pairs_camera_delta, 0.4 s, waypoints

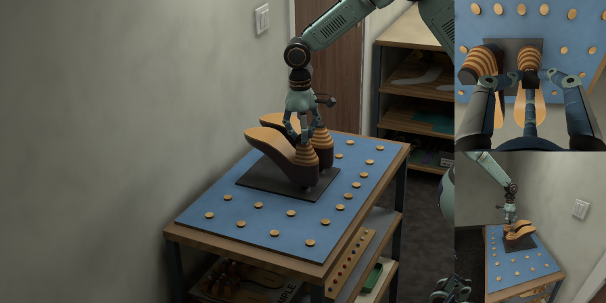R 218 -44 1759, 10 89 45, -86 30 -40, 28, tips 0 -21 146, 20 11 146, -18 11 146. Base. Camera 1001, -7 -88 -47

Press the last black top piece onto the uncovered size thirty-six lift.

position x=+2 y=+6 z=+5 rotation rx=+0.0 ry=+0.4 rz=-0.7 grip=-15 thumb thumb_x=+0 thumb_y=+7 thumb_z=-3 index index_x=-9 index_y=-5 index_z=-4 middle middle_x=+8 middle_y=-5 middle_z=-4 | base forward=+0 left=+0 turn_left=+0.0
